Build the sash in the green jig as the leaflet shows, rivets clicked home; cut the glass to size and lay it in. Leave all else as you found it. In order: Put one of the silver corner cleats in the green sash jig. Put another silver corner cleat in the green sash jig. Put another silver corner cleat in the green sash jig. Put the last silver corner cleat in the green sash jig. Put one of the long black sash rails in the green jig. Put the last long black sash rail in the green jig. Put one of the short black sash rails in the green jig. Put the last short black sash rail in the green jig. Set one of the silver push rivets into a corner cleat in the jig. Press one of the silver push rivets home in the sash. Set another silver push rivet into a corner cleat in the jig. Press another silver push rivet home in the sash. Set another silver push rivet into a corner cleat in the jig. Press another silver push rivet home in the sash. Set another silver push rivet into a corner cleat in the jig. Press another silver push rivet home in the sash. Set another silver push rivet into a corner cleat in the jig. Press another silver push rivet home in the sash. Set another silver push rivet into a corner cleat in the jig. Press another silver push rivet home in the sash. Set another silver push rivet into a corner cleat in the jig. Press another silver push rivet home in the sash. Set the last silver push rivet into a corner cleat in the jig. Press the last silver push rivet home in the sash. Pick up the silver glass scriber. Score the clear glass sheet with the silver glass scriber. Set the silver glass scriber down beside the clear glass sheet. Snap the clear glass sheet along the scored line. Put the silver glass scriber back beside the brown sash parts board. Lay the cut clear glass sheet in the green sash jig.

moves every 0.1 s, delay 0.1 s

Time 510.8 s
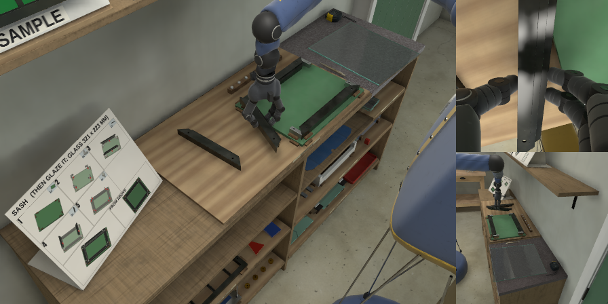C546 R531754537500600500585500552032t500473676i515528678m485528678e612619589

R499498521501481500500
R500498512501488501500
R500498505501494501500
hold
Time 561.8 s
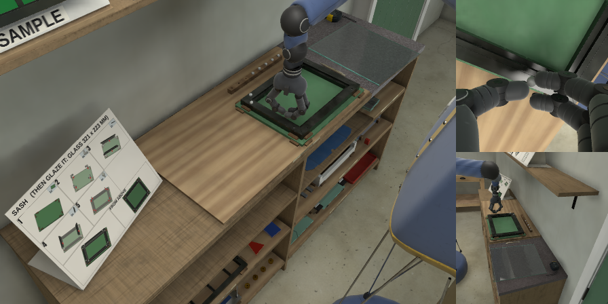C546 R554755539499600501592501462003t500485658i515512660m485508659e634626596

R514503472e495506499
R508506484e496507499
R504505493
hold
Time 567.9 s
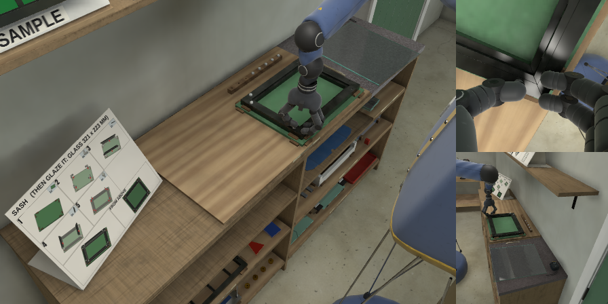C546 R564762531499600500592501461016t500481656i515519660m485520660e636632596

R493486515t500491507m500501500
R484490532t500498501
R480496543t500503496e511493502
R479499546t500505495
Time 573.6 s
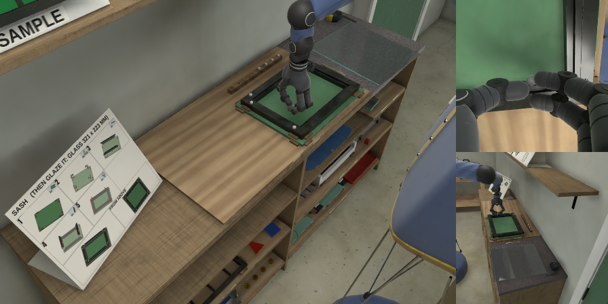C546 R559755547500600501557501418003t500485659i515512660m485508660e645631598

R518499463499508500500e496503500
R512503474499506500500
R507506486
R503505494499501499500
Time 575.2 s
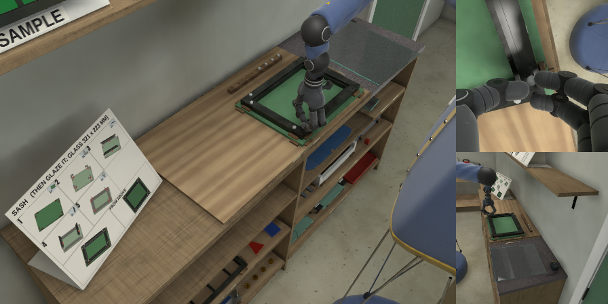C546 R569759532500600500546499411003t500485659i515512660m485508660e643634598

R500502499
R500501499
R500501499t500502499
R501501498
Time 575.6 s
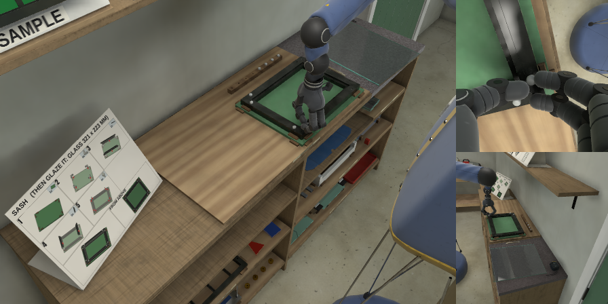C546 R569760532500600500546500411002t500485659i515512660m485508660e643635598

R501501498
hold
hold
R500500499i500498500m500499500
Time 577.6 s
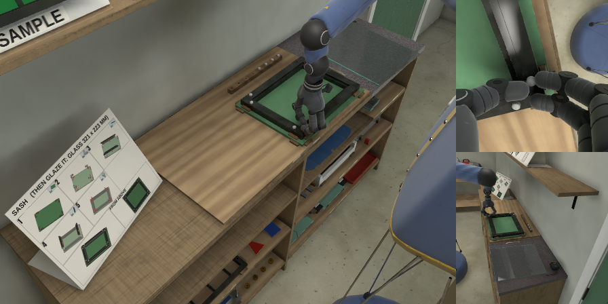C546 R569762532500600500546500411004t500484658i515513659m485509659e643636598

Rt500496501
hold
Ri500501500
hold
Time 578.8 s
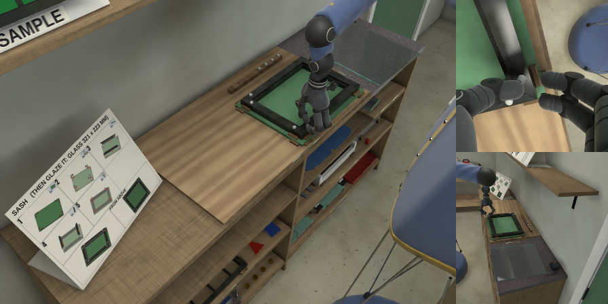C546 R572758529500600500546500411018t500479659i515520660m485520660e644634598

R503505496e501500500
R501506498e503506500
R500507499e503507500
R501507499
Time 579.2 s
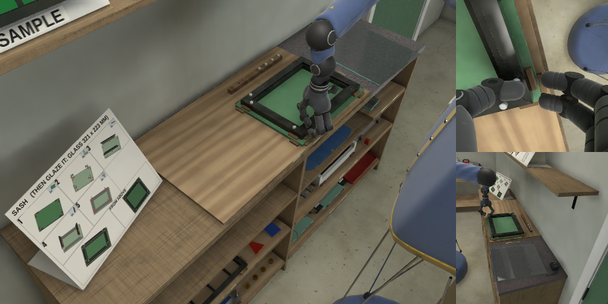C546 R573760528500600500545500411017t500480657i515520660m485520660e643635598

R501509498
R501510498
R501508499t500497504
hold
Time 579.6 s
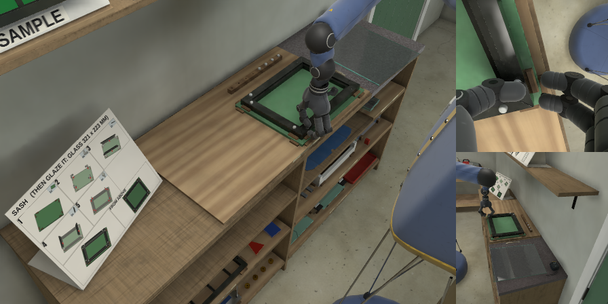C546 R573762529500600501546501411016t500481655i515520660m485520660e643636598

Rt500496506
Rt500495507
R501504498t500493507i500502500m500501500
R500494500t500492508
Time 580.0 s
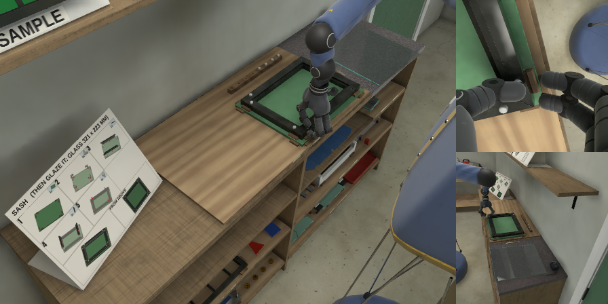C546 R573762528500600501546501411016t500481656i515520660m485520660e643636598

R498486506499498499500t500492508i500501500m500501500
R490487523500495499500t500494505
R483493539500492500500t500502498
R480498545500490500500t500504496e516493503
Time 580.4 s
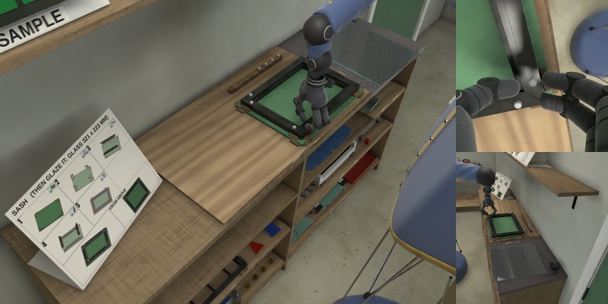C546 R569758539500600500552500415025t500473663i515521660m485521660e648633598

R479499546500489500500t500504496e510492502
R479499547501490500500
R479499546501490500500t500501499
R479499546501490501500
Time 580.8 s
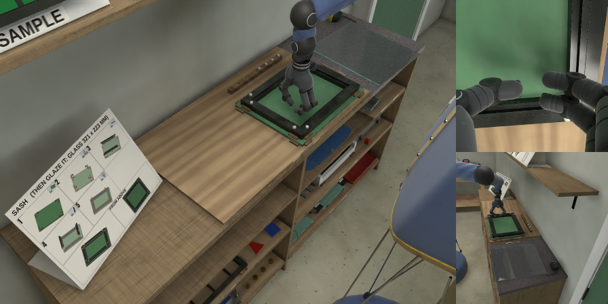C546 R561759557501600499563499423021t500477659i515521660m485521660e650631599

R479500546501490501500
R480500546501490500500e492497499
R480499546501490500500e489494499
R479499546501490501500
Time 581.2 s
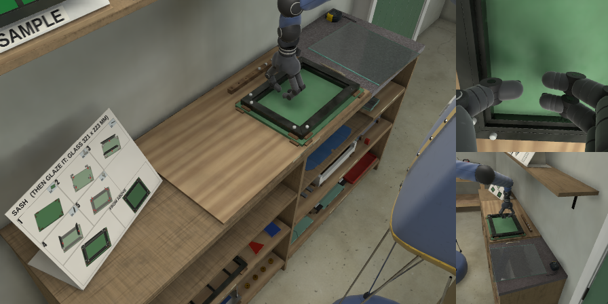C546 R551759581501600499576499435021t500478659i515521660m485521660e647629598

R479500546501490501500
R480500546501490501500
R480499546502490501500
R479500546502490500500
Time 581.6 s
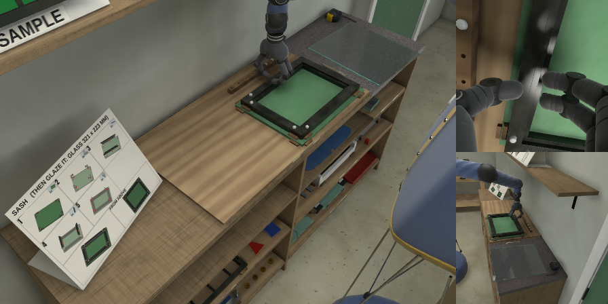C546 R543760600500600499584499446021t500478659i515521660m485521660e642629598

R480500545501490500500e472500495
R482501539501491500500e472501494
R485503532502493501500e477505495
R492509517502496501500
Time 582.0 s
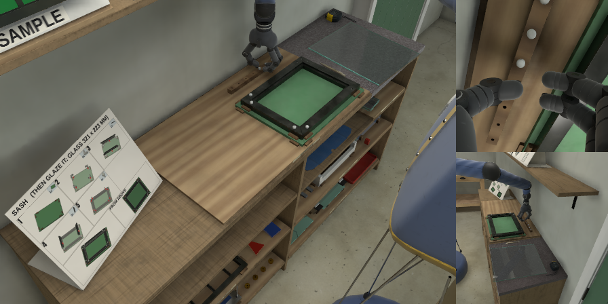C546 R534761621501600499592499460021t500478659i515521660m485521660e629629595

R498513504
R501513498
R500508498
R500504498
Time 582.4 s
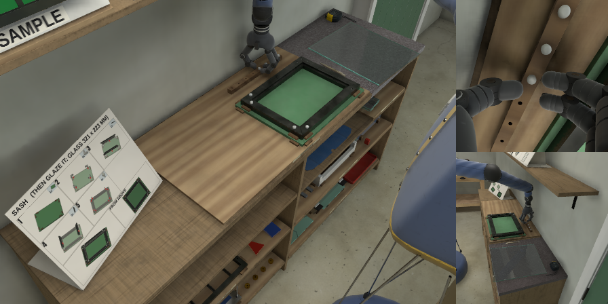C546 R533766622500600500592500461021t500478659i515521660m485521660e627632594

hold
R501499498500500500500
hold
hold
R501499499
hold
Rt500499500
hold
Ri500501501
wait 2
R501499500
hold
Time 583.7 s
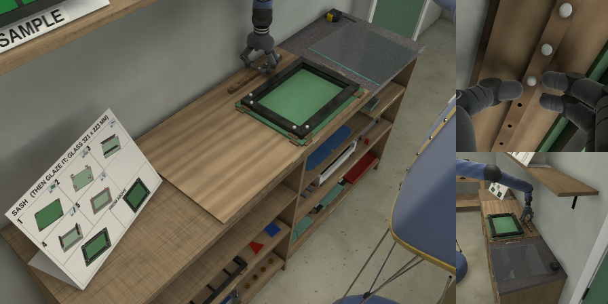C546 R533767622500600500592500461021t500477658i515521660m485521660e627632594

hold
Rt500500501
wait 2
Rt500505500i500496500m500495500
Ri500495500
Rm500495500
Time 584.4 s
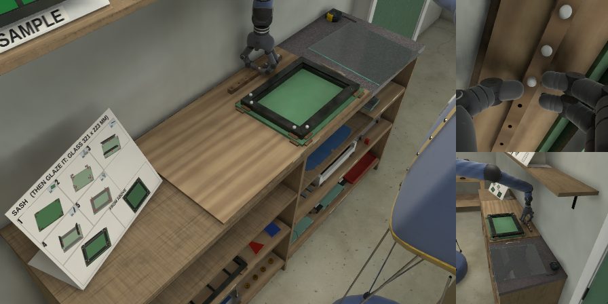C546 R533767623500600500592500461017t500480659i515519660m485519660e627632594

R500499499t500503500i500495500m500495500
Rt500503500i500496500m500495500
Rt500503500i500495500m500495500
Rt500504500i500495500m500495500
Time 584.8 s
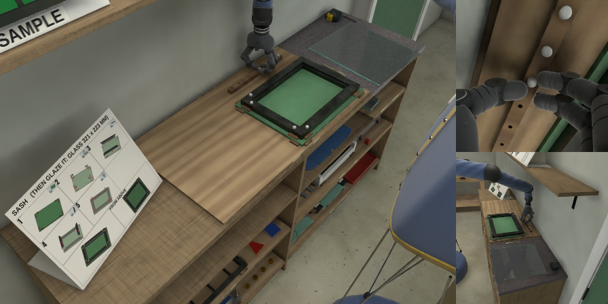C546 R533767623500600500592500461008t500483659i515514660m485513660e627632594

Rt500504500i500496500m500500499
Rt500504500i500495500m500500499
Rt500500499i500499499m500498498
hold
Rm500498500
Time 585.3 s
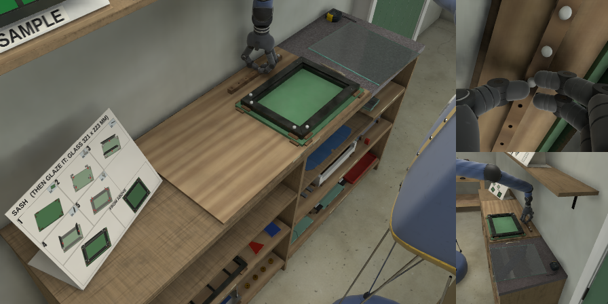C546 R533767623500600500592500461004t500485659i515512660m485512660e627632594

R500498499
R500496499
R500492498i500499500
R500486498t500501500
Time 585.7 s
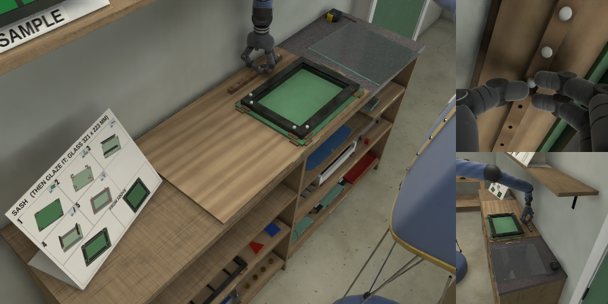C546 R533766623500600500592500461004t500485658i515511659m485510660e627632594

R504478499
R511471500
R524474502m500499500
R541487504
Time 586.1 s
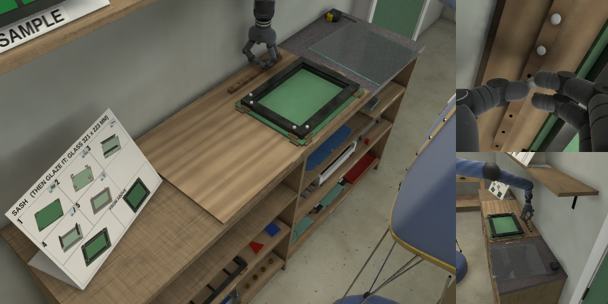C546 R536757623500600500592501461003t500485658i515511660m485510660e635627596

R552496506e543495507
R555498506i500498500e546498506
R550496506e543500504
R545497505t500501500
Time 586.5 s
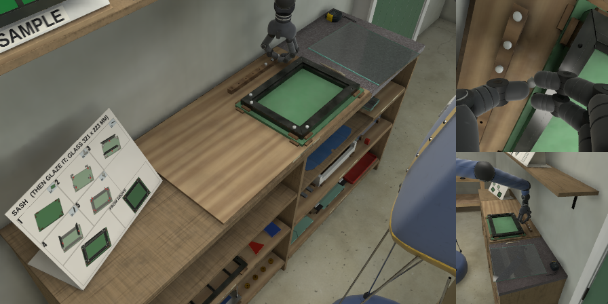C546 R556755626500600500592501461003t500485658i515511660m485509660e652625599

R536501503i500498499
R522504502
R510505500m500499500
R503502499
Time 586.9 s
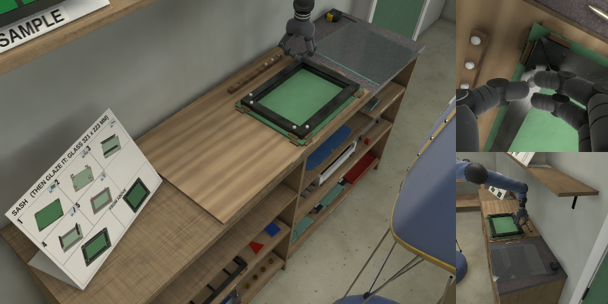C546 R572757628500600500592500461003t500485659i515511660m485509660e667626599

R501499499
hold
hold
R501498502
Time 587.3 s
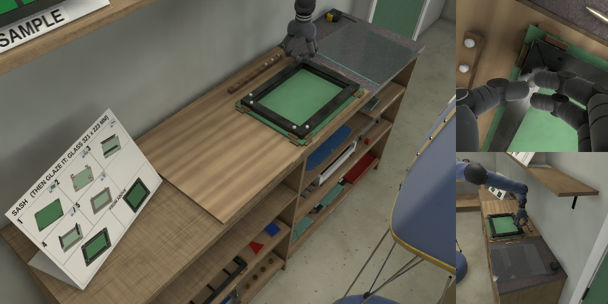C546 R572757628500600500592500461002t500485659i515511660m485509660e667626599

R500499505
R500500503
R500501500
R500501498
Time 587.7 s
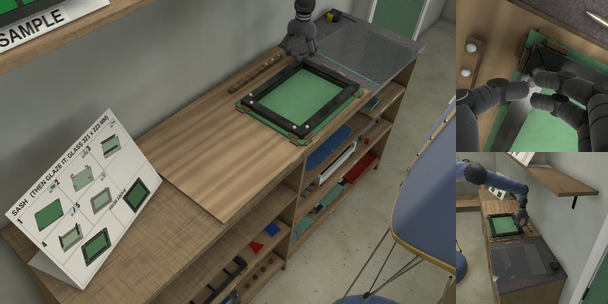C546 R572758630500600500592500461002t500485659i515511660m485509660e666626599

R500501498
R501502498
R501503499
R500502499
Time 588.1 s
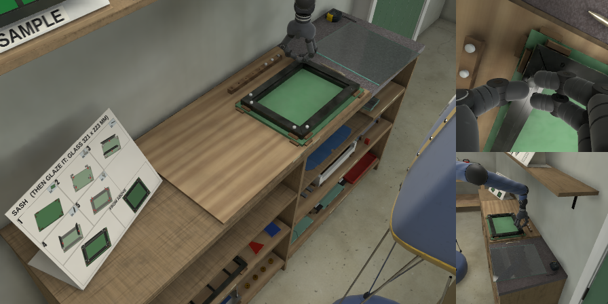C546 R572759630500600500592500461002t500485659i515511660m485509660e666627599

R500501498
R500501498
hold
R501500499t500501500
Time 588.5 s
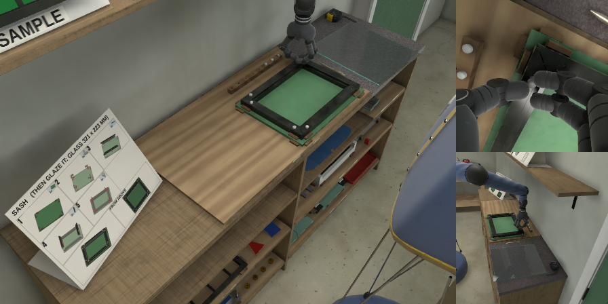C546 R572760630500600500592500461001t500486658i515510660m485509660e665627599

hold
hold
R501500499t500502500
R501501499m500499500
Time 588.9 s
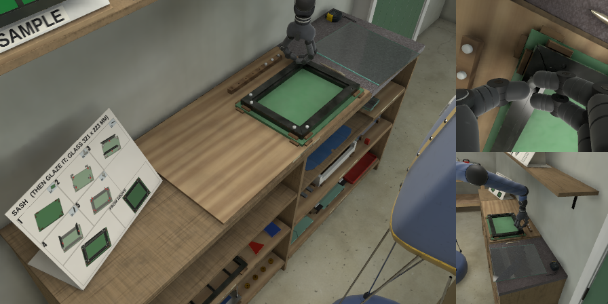C546 R572761630500600500592500461001t500486658i515510660m485509660e665627599

R501502498t500502499i500498499
R501502498
R500502499
R500501499
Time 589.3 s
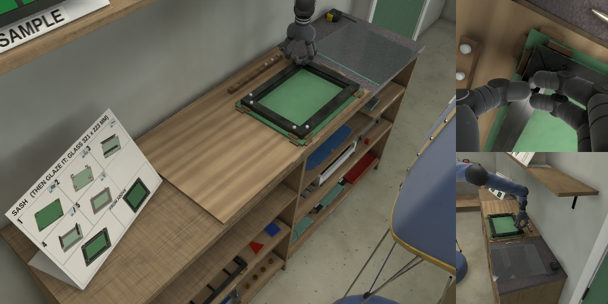C546 R572761630500600500592500461000t500486658i515510660m485508660e665628599

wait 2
Rt500501500i500499500
Rt500501500i500499500
Rt500498500i500502500m500502500
Rt500497500i500503500m500503500
Rt500495500i500505500m500505500
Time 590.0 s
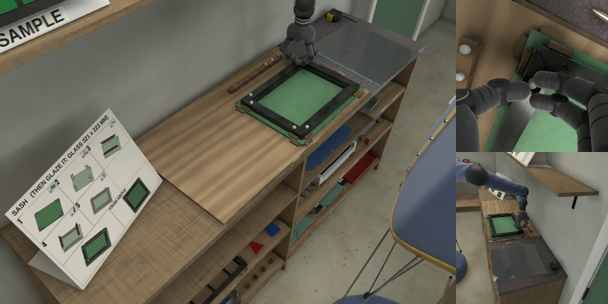C546 R572762630500600500592500461003t500485657i515512659m485509660e665628599

Rt500492501i500508500m500510500
hold
Rt500498501i500504501
hold
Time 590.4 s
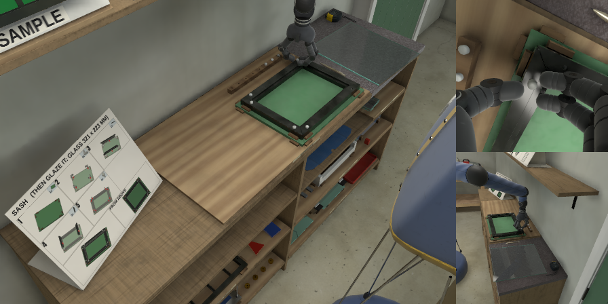C546 R572762630500600500592500461018t500478658i515519659m485518659e665628599

hold
R500497499
R500495499
R501492498
R502488498
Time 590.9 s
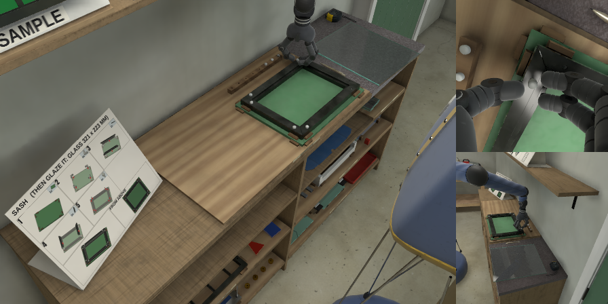C546 R572761630500600500592500461018t500479659i515520660m485519660e666627599

R506488498
R512492497
R514497497
R510500498
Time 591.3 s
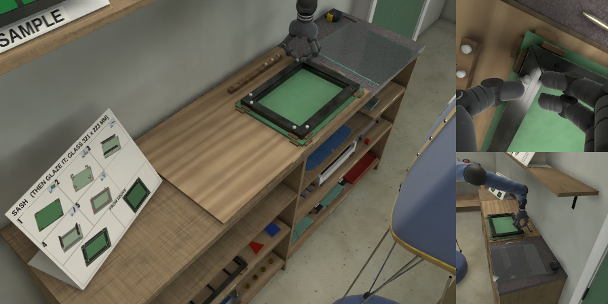C546 R575758629500600500592500461018t500479659i515520660m485519660e669626599

R504503498
R501505498
R500506498
R501507499
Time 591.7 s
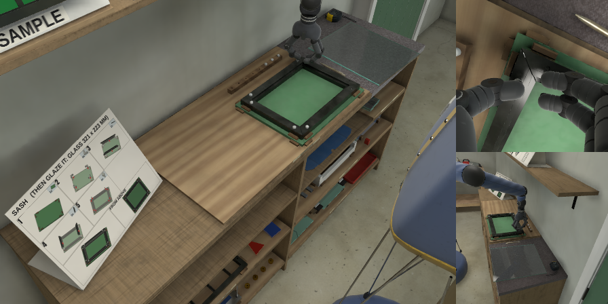C546 R577760629500600500592500461017t500480658i515520660m485519660e671627599

R502509499e492503500
R502510498t500498503
R502510498t500497504
Rt500496505
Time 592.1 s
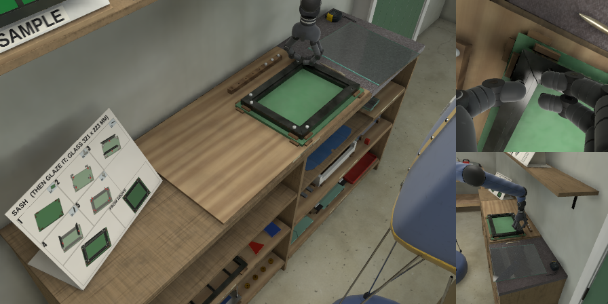C546 R577762629499600500592501461016t500481656i515520660m485519660e670627599

hold
Rt500495507
Rt500494507
R502500498t500492507i500501500m500502500
